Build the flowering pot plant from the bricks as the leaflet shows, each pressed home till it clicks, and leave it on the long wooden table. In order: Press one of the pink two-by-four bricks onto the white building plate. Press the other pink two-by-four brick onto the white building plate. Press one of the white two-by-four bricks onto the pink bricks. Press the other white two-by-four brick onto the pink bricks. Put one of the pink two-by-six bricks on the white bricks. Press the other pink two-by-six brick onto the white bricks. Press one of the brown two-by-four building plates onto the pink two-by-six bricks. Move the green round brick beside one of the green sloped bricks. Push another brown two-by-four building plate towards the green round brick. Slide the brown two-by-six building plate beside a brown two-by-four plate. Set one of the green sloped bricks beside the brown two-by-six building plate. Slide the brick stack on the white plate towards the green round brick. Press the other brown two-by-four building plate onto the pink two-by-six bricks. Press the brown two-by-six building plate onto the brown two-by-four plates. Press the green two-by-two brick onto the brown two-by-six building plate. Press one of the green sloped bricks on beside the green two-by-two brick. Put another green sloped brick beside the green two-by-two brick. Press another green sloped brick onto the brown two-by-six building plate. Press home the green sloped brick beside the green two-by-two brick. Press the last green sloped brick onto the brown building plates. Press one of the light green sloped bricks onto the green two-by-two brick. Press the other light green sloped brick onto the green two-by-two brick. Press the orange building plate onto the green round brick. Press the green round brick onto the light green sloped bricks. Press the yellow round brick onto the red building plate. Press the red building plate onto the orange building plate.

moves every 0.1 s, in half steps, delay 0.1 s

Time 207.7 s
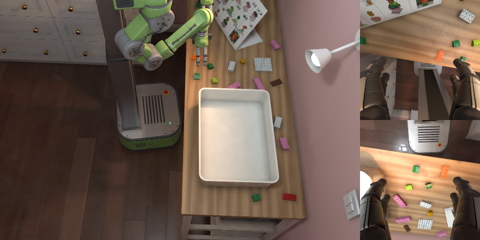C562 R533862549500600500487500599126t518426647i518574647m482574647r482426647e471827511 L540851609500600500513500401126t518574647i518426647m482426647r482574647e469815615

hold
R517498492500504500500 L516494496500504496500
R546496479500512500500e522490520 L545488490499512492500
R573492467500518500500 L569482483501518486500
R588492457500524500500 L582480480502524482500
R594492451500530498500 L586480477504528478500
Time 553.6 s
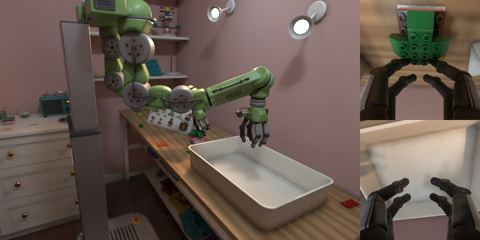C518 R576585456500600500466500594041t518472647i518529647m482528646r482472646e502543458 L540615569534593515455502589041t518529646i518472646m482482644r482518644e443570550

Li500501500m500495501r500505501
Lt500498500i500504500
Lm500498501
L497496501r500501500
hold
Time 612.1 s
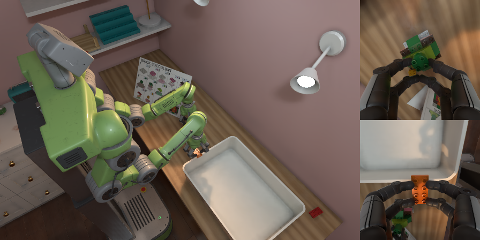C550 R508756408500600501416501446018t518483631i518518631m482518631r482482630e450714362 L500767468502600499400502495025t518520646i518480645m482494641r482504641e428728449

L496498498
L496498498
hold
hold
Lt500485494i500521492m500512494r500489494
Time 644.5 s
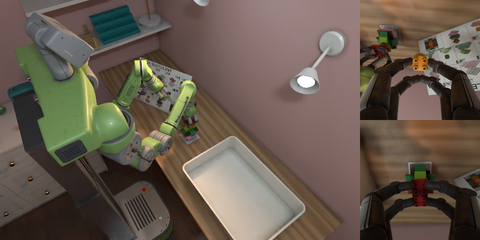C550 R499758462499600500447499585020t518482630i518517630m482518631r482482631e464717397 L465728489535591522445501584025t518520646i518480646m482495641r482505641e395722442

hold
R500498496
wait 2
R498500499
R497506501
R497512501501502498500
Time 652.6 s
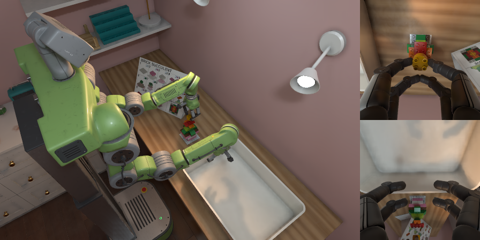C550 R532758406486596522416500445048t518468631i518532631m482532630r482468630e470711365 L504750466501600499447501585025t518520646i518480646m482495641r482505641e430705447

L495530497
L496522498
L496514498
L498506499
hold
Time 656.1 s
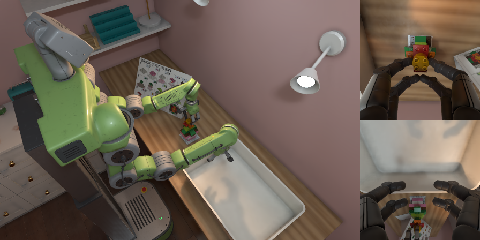C550 R532758406486596522416500445048t518468631i518532631m482532630r482468630e470711365 L503759465499600500446499584030t519523646i518478646m482493642r482507642e430709447

Lt500505500i500495500m500492502r500508502
Lt500507500i500492500m500484503r500515503
Lt500505500i500495500m500483504r500516504
Lt500501500m500487503r500513503
hold
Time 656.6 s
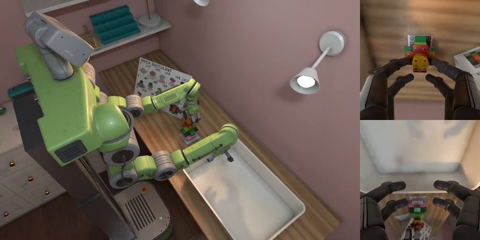C550 R532758406486596522416500445048t518468631i518532631m482532630r482468630e470711365 L503759465499600500446499584042t519530646i518471646m482476645r482524646e430709447

Lm500496501r500504501
hold
L497498501
Lr500501500
hold
L498492499
L498464499
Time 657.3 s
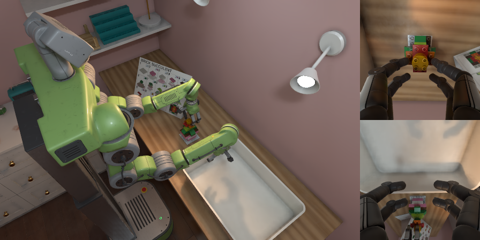C550 R532758406486596522416500445048t518468631i518532631m482532630r482468630e470711365 L503759465499600500446499584042t519529646i518471646m482472646r482528647e430709447

L494436503501500498500t500503500i500497500m500496500r500504500
L473426520503500495500t500508500i500491500m500490500r500509500
L449432540504500493500t500509500r500509500
L431452556506500489500
L422474565509500487500
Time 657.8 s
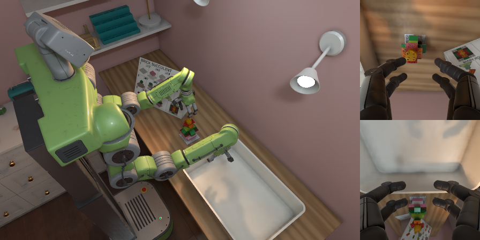C550 R532758406485596522416500445048t518468631i518532631m482532630r482468630e470711365 L495742473506600503446500584058t519537646i518463646m482463646r482537647e422705448

Re502502501 L417488569510500485500e422516497
L419494570510500485500
L421500566510500485500
L427508560509500487500
L443518547507500492500
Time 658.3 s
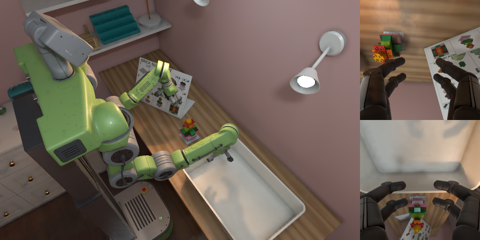C550 R531758406485596522416500445048t518468631i518532631m482532630r482468630e470712365 L477741489519598511447501585060t519538646i518463646m482463646r482538647e405709446

L463524530504498497500
L483516516503498499500
L494506503
L498500499502500501500
hold
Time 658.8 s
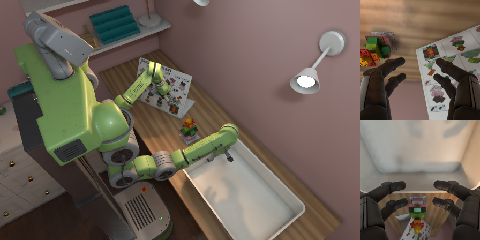C550 R532758406485596522416500445048t518468631i518532631m482532630r482468630e470712365 L470744495522597514446500584060t519538646i518463646m482463646r482538647e399713445

hold
hold
hold
hold
hold
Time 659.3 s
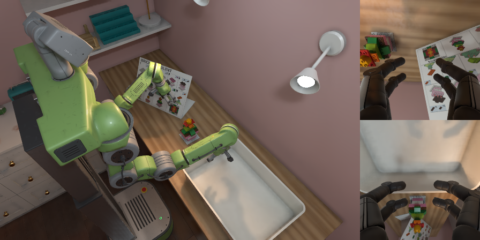C550 R531758406486596522416500445048t518468631i518532631m482532630r482468630e470712365 L470744495522597514446500584060t519538646i518463646m482463646r482538647e399713445

hold
hold
hold
hold
hold
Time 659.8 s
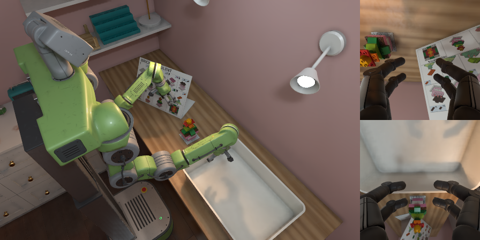C550 R532758406486596522416500445048t518468631i518532631m482532630r482468630e470712365 L470744495522597514446500584060t519538646i518463646m482463646r482538647e399713445

done
